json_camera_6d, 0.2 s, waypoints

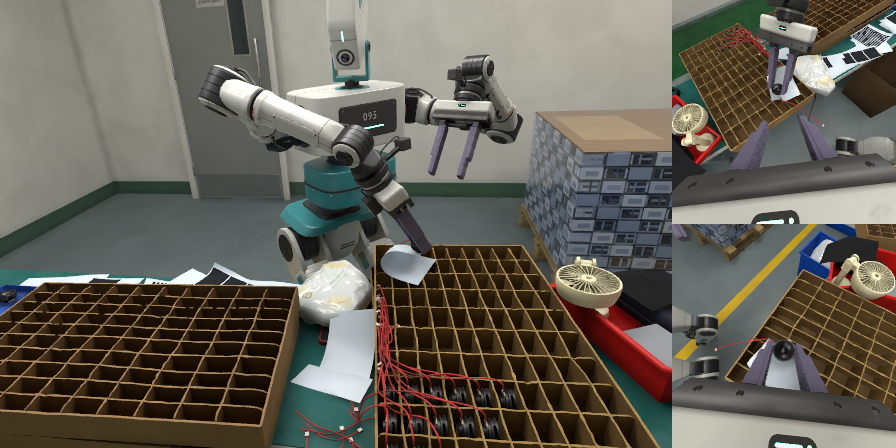R 175 36 917, 56 68 47, 29 38 -88, 39. L 252 -121 997, -31 94 -13, -81 -19 55, 58. Camera 554, -6 -91 -41
{"right": {"position": [0.175, 0.036, 0.917], "rotation": [0.781, -0.624, -0.014, 0.285, 0.376, -0.882], "gripper": 0.039}, "left": {"position": [0.252, -0.121, 0.997], "rotation": [-0.498, -0.273, -0.823, -0.811, -0.189, 0.554], "gripper": 0.058}}

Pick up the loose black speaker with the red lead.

{"right": {"position": [0.176, 0.046, 0.924], "rotation": [0.782, -0.624, -0.013, 0.285, 0.376, -0.882], "gripper": 0.030}, "left": {"position": [0.252, -0.121, 0.997], "rotation": [-0.499, -0.274, -0.823, -0.811, -0.189, 0.554], "gripper": 0.058}}
